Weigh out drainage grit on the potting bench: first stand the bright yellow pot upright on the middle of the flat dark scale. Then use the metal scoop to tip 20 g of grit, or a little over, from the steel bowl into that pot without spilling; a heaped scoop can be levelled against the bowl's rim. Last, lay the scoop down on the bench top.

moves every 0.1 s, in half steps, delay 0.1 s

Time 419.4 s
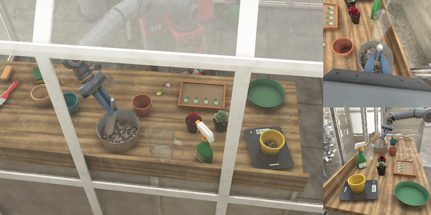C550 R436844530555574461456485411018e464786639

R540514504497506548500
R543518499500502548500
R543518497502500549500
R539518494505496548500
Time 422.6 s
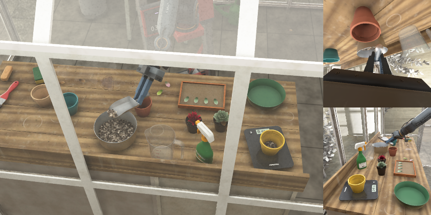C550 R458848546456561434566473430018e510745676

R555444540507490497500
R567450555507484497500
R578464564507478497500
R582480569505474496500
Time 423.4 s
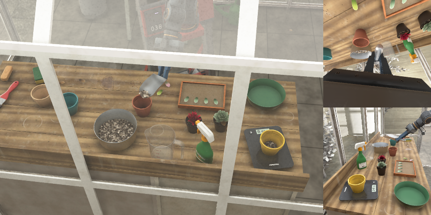C550 R489835569479568430583475450018e519740710

R614498538504466500500
R626496526503462502500
R634498510505462503500
R633500493505466503500
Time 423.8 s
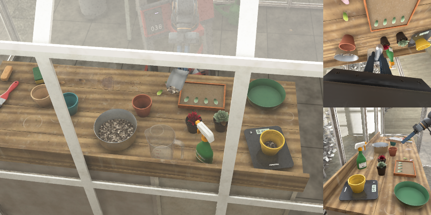C550 R513834576496571429593478472018e519741722

R631504475502470504500
R624504463501474506500
R623506453501478506500
R619506448503482507500
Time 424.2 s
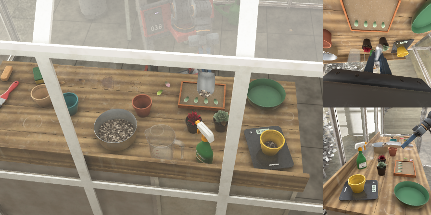C550 R540834571507572431598482491018e517740716

R611508443504486505500
R606508440504488505500
R602510435503492507500
R598508432500494507500
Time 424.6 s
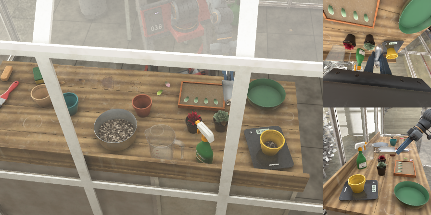C550 R563835558510575435599487500018e521741698

R596508433501494506500
R594508432503494507500
R586510434503494509500
R574512436505490515500
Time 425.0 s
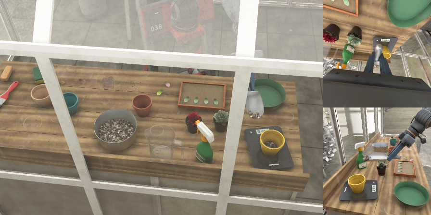C550 R582837544507578437600493503018e532745679

R545516446508482522500
R517522456510474528500
R486522470511470531500
R468520479510470533500
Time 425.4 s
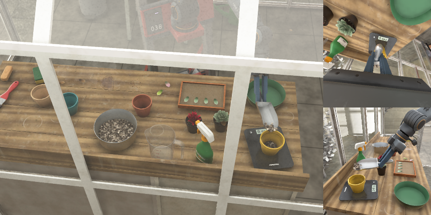C550 R590841533502583444598510518018e542753663

R463512483507470533500
R465508480507470533500
R467498477508470531500
R472492477507472526500
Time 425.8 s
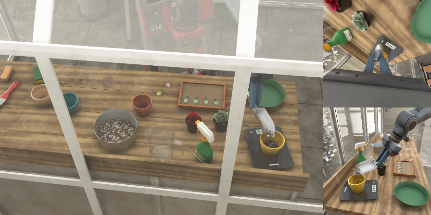C550 R584844529495586449588528539018e543756657

R485492486504482517500
R494496494
hold
hold
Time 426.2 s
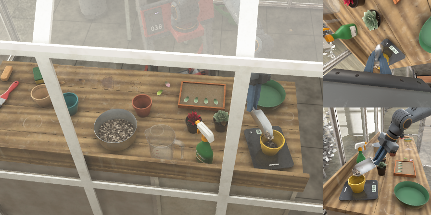C550 R580843526490587452577537551018e544759653

hold
hold
R492494490500486512500
R484488480502474523500
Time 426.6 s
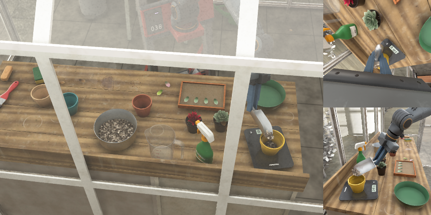C550 R580843526490587452577537552018e544759653

R485484476500470526500
R486484477497470527500
R489482476494470527500
R492482476495470526500
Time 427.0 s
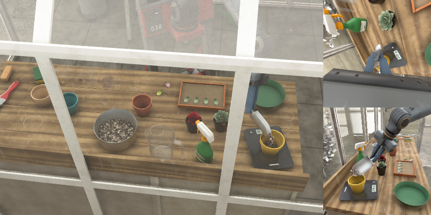C550 R577839521485585449554550567018e544760651

R495480478495470526500
R498482477495470526500
R501482477495470526500
R501482477494470525500
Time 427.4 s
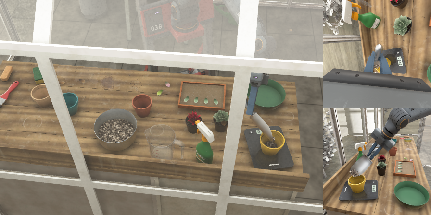C550 R576836516481580443527560575018e545761650

R503482481494470525500
R507482481493470526500
R509484482493470526500
R510484485491472525500
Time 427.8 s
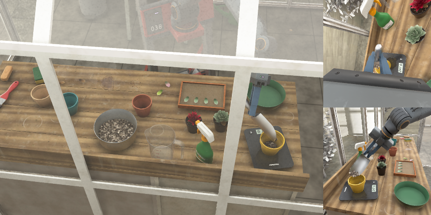C550 R577832511480574435498566575018e546761650

R510484488490472527500
R515484488490472527500
R514486490488472526500
R514486493488474526500
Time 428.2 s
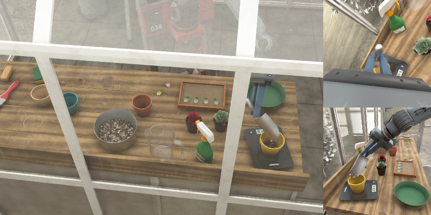C550 R579829508481565427469567567018e546760652

R517488496487474527500
R519492500485476526500
R518492505483476527500
R519494507483478527500
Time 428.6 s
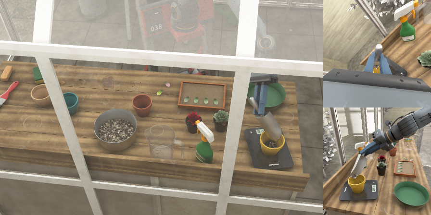C550 R583827508484554417444564552018e546759655

R518498512478480526500
R518502516477484525500
R516504520476488523500
R512504518478490516500
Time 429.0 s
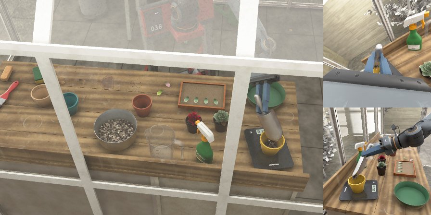C550 R586827510487537408426558534018e547757658

R509506515481492511500
R507504512487496509500
R503502507493498503500
hold
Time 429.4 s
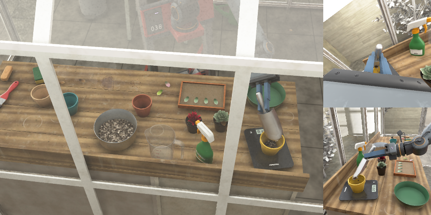C550 R588828513489525404420556523018e549757659

R498498499500500500500
hold
hold
hold
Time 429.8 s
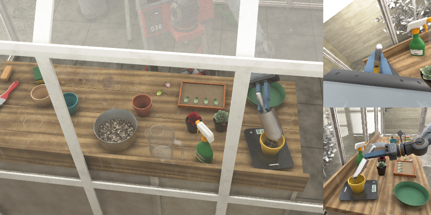C550 R588828513489524404420556523018e549757659

hold
R497496493507502497500
R493492486514506493500
R487488480521510485500
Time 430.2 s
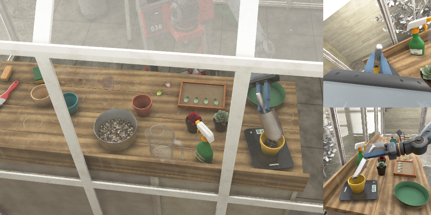C550 R588828513489526404421556524018e548757659

R485490479526512479500
R481492481526516471500
R476498485524524466500
R475504491524528463500
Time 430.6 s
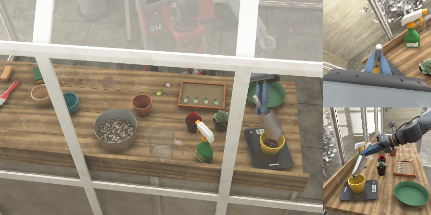C550 R584826508485547413436562545018e547757657

R477508499522532462500
R477510506519536460500
R479516510516538460500
R480518516515540462500
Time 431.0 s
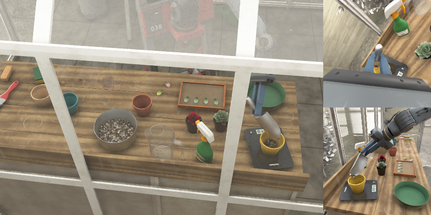C550 R580827508482563424464567565018e546759653

R483518520512540463500
R487518525509540463500
R491520525509542463500
R496520528509542463500
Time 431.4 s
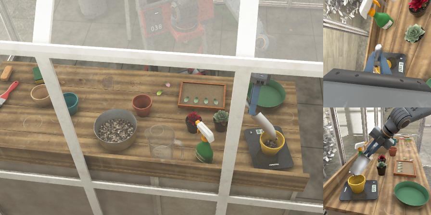C550 R576832512480575436504566575018e545761651

R500522533507542464500
R504520534506542466500
R509522534505542463500
R514522533503542462500
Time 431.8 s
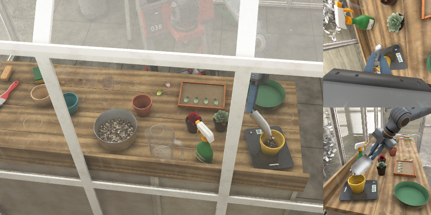C550 R577837520484583447549553569018e545760651

R519522534502542463500
R524526532499540464500
R528524530493540462500
R535522530492538461500
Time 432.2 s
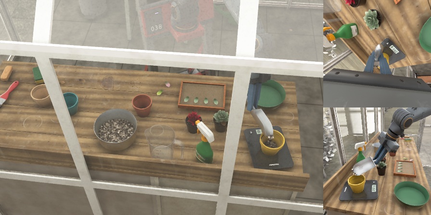C550 R580842526490587451577538552018e544758654

R540522526490538460500
R543518523488536459500
R545516519488536459500
R548510514486534460500
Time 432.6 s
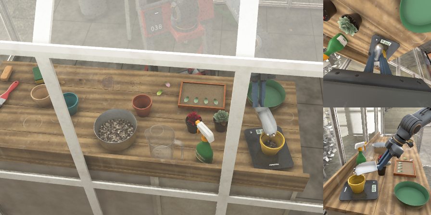C550 R590847532501583444597512521018e543755659

R547504509486530462500
R530500505492518476500
hold
hold
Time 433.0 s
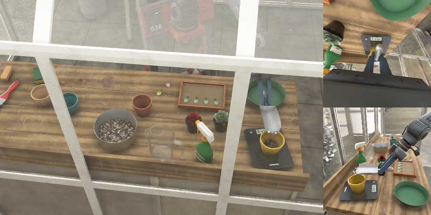C550 R597848534508577437600492503018e544753663

hold
hold
hold
R498498499
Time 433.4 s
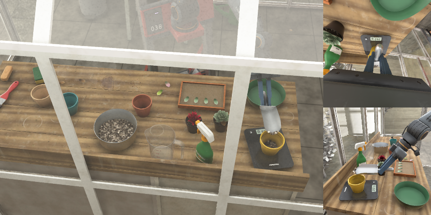C550 R597848534508578437600492503018e544753663

hold
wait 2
R509486504494510487500
R513470509488518474500
R495452518490518475500
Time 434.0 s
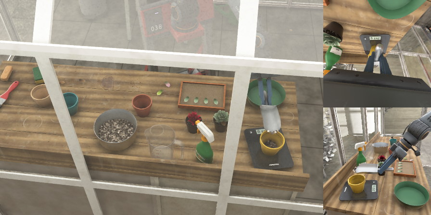C550 R598846534510575435599486498018e543753663

R465448528494512484500
R431450537
R405460541
R391472544500500500500
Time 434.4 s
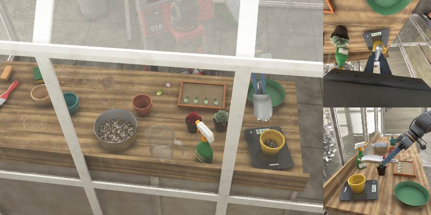C550 R589836540512571431597475492018e536747674

R383482546500502500500
R379490543500504500500
R379492541500506500500
R378492538500510500500
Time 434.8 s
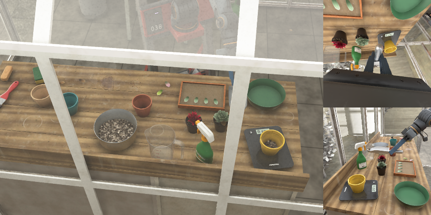C550 R564833550512571430596474491018e525742689

R377494535500514500500
R372496532500518500500
R370496528500520500500
R370498521501526498500
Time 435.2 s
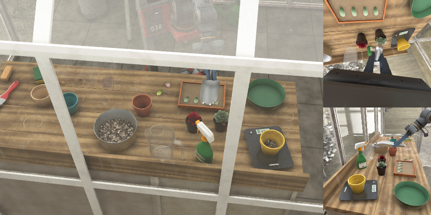C550 R537832558506570429594473481018e519740702

R367500514501530498500
R365504503502534497500
R364508493504538493500
R369514482507540490500
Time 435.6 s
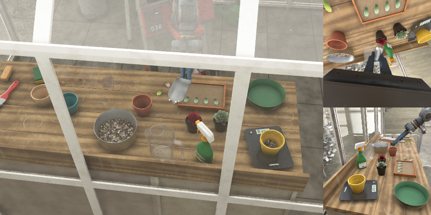C550 R510832561493572430587470461018e518740707

R370516473506542487500
R372520463507542485500
R375520458507542485500
R386518452507542481500
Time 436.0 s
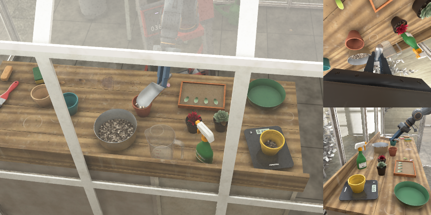C550 R483836555481577438568465436018e516741696

R401514450508540477500
R427502451512538470500
R454488456516536465500
R472478463513534461500
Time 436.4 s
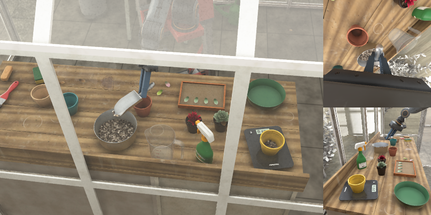C550 R464837545482586452538461416018e509745677

R477476466511530457500
R473476468508528455500
R467480469506530454500
R460484474502530453500
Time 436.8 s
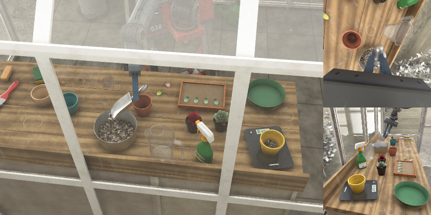C550 R460833539498592461509461408018e500752662

R454486480497528453500
R449490486494528453500
R446496491493528452500
R441506495493528452500
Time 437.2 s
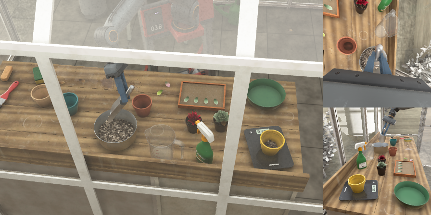C550 R449830534524587458472465411018e488760654

R440516497494526453500
R446526496501522458500
R451532495505516463500
R463530495506510473500
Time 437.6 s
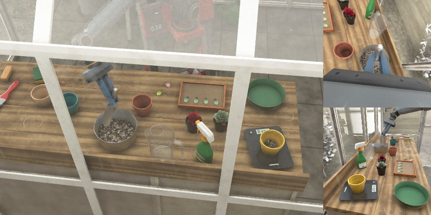C550 R437833533543576451446477419018e474769650

R475520498504508483500
R491508499
R497502501
R500500500500500500500
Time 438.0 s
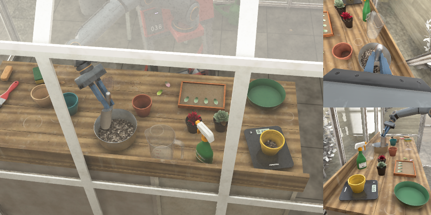C550 R433837532549572450441485421018e466776647

R500500500
hold
hold
hold
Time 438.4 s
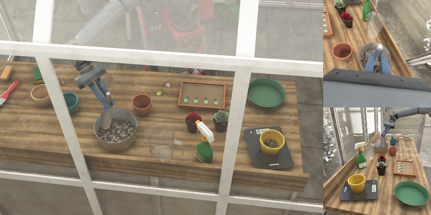C550 R433837532549572450441486421018e466776647

hold
R503502499
R509514497
R519526493
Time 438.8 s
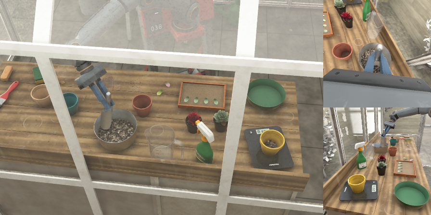C550 R433837532549572450441486421018e466776647

R530528486499500497500
R540520483498500496500
R547512483498500496500
R550502482497498493500
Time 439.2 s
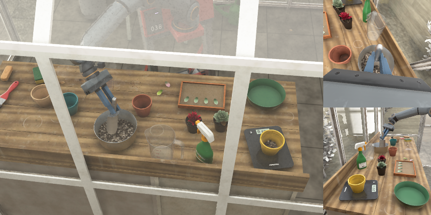C550 R440843529550570450440486421018e468776645

R544496483496498488500
R532492487494498484500
R504478500490498475500
R475470510487496465500
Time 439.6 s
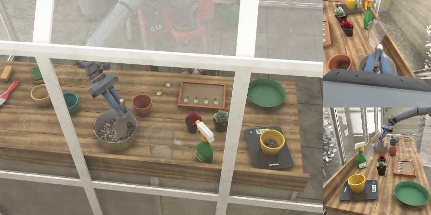C550 R448842526556565448440488421018e471775645

R450474518484494459500
R440484523482494455500
R431496527479496451500
R432502528478496453500
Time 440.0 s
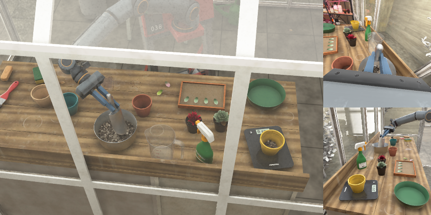C550 R437837530574536444441497419018e458787643

R453498522486496474500
R481486514494500501500
R515470507503504528500
R534468503508506546500
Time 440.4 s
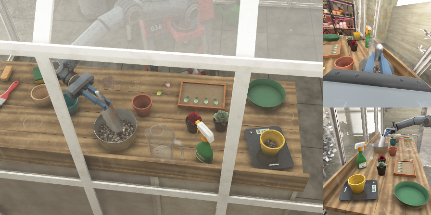C550 R429836533579521443442499419018e449799643

R546470499510508554500
R547478497512510555500
R548484495512510555500
R548490493512506555500
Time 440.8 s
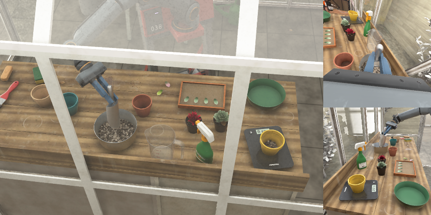C550 R439830533560554441441480422018e464775650

R551498490512498555500
R553506491510490554500
R554514494509486553500
R552518498506484554500
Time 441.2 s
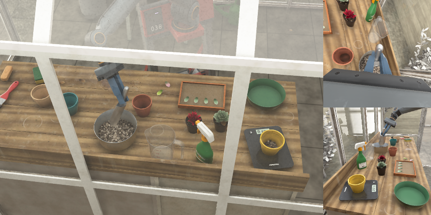C550 R449830532537576446452466419018e482761655

R549526501503484554500
R546528506501482553500
R535524508504478550500
R525520509510472547500
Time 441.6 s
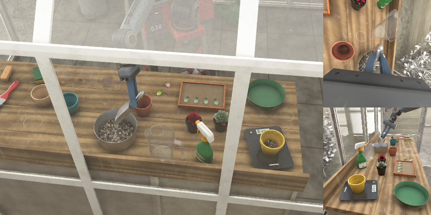C550 R460837532507587452482454413018e496754660

R516520513511468545500
R511520516510468544500
R506520520504468545500
R504520524501468546500
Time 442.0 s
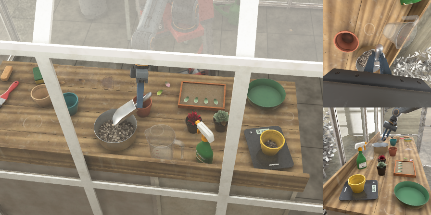C550 R463841535489590457514459410018e503752662

R500518529497468546500
R500516529491470544500
R498514525488472540500
R496510521488478533500
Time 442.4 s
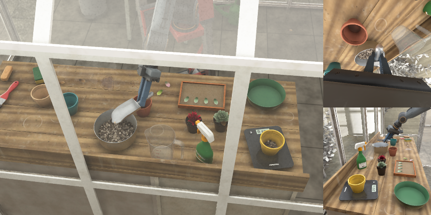C550 R463845541469580448550467420018e508747670

R495508516492484523500
R498504511493490515500
R497504505497494508500
hold
